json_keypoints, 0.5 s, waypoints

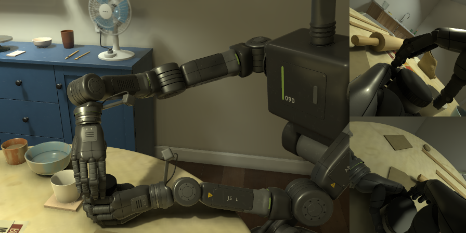R 692 -97 94, 0 0 -100, 37 93 0, 85, tips 15 -3 124, 20 97 125, 4 96 125, -13 97 122, -28 96 107. L 700 -112 50, 47 -86 -18, -88 -46 -9, 54, tips 15 -9 123, 21 -78 125, 4 -78 125, -13 -79 121, -28 -81 109. Camera 932 614 586, -49 -77 -41, -84 54 0
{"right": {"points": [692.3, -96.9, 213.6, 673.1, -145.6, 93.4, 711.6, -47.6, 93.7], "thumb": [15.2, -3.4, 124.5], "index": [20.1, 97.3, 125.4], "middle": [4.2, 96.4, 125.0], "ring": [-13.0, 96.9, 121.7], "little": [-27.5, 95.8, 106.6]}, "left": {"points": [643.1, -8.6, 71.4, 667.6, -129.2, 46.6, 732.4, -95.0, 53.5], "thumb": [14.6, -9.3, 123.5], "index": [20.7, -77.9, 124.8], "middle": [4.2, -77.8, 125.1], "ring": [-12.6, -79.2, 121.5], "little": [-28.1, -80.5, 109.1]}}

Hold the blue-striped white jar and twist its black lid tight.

{"right": {"points": [691.8, -96.7, 211.5, 675.4, -145.3, 91.5, 708.2, -48.3, 91.4], "thumb": [15.1, -0.7, 124.5], "index": [21.2, 93.5, 125.1], "middle": [4.2, 93.4, 125.0], "ring": [-13.0, 94.4, 121.7], "little": [-27.5, 92.9, 107.6]}, "left": {"points": [643.5, -8.3, 71.2, 674.5, -125.4, 47.1, 726.1, -98.2, 52.6], "thumb": [15.5, -56.3, 111.5], "index": [20.4, -53.7, 119.8], "middle": [4.1, -62.3, 120.8], "ring": [-12.0, -72.7, 120.5], "little": [-27.1, -75.5, 109.2]}}
